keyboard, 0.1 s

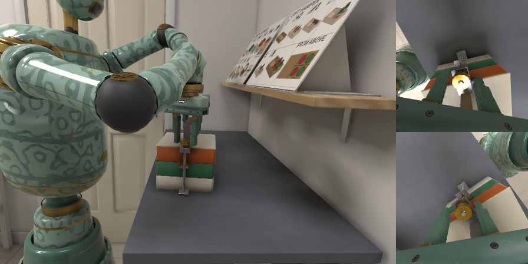R -27 170 649, 1 100 -1, -90 1 44, 42. L -14 175 856, 0 100 0, 86 0 -50, 42. Base. Camera 335, 1 22 98, 100 -4 0

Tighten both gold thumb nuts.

L> a1
